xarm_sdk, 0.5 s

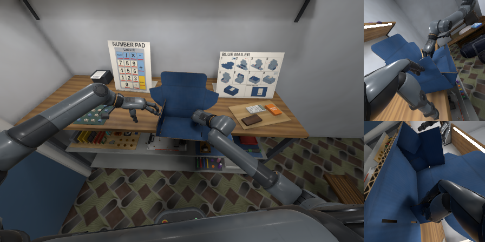R 572 -142 904, 55 -11 -83, 58 77 28, 0, tips 12 39 121, 24 51 125, 6 52 126, -14 43 56. L 562 130 980, 7 -27 -96, -17 95 -27, 96, tips 17 13 122, 29 -108 123, 6 -107 125, -13 -40 66. Base. Head -6 49. Camera 124 -7 1434, 65 -7 -76, -10 -100 0
right.set_servo_cartesian([571.6, -142.4, 904.0, 161.5, 29.0, 133.8])
right.set_gripper_position(0)
right.move_thumb(11.9, 39.1, 121.5)
right.move_index(23.9, 51.4, 125.0)
right.move_middle(5.6, 51.9, 125.7)
right.move_ring(-13.6, 43.0, 56.2)
left.set_servo_cartesian([561.8, 129.8, 979.9, -164.1, 1.1, -169.8])
left.set_gripper_position(850)
left.move_thumb(16.6, 12.9, 121.6)
left.move_index(29.2, -107.6, 122.8)
left.move_middle(5.6, -107.1, 124.6)
left.move_ring(-13.1, -40.2, 66.4)
base.move(0.0, 0.0, 0.0)
head.move(-5.7, 49.4)

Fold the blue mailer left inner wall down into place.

right.set_servo_cartesian([571.4, -143.8, 889.7, 162.4, 28.1, 134.1])
right.move_thumb(19.0, 63.8, 110.4)
right.move_index(22.8, 35.4, 117.0)
right.move_middle(5.6, 34.8, 115.7)
right.move_ring(-13.6, 43.1, 56.1)
left.set_servo_cartesian([527.3, 113.2, 973.0, -165.5, 0.9, -141.4])
left.move_thumb(17.0, 12.3, 121.8)
left.move_index(30.0, -112.6, 119.5)
left.move_middle(5.6, -106.4, 124.4)
left.move_ring(-13.1, -40.2, 66.0)
head.move(-5.9, 49.4)
